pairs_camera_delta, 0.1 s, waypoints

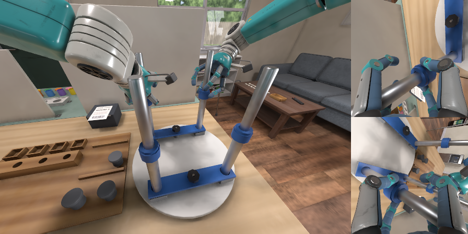R 93 -95 396, -58 82 -1, -81 -57 -13, 55, tips 0 -35 123, 34 0 123, 0 34 123, -36 0 123. L -94 -79 376, 3 7 100, 71 70 -7, 55, tips 0 34 123, 34 0 123, 0 -35 123, -36 0 124. Base. Head -8 36. Camera 1169, 0 -81 -59

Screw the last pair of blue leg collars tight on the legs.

R: position x=-1 y=-1 z=+1 rotation rx=-0.1 ry=+6.7 rz=+4.9 grip=-27 thumb thumb_x=+0 thumb_y=+12 thumb_z=-4 index index_x=-19 index_y=+0 index_z=-6 middle middle_x=+0 middle_y=-19 middle_z=-6 ring ring_x=+20 ring_y=+0 ring_z=-6 | L: position x=+2 y=+0 z=+0 rotation rx=-0.1 ry=+7.5 rz=+5.4 grip=-28 thumb thumb_x=+0 thumb_y=-12 thumb_z=-5 index index_x=-19 index_y=+0 index_z=-7 middle middle_x=+0 middle_y=+19 middle_z=-6 ring ring_x=+20 ring_y=+0 ring_z=-7 | base forward=+0 left=+0 turn_left=+0.0 | head pan=+0.3 tilt=+0.0
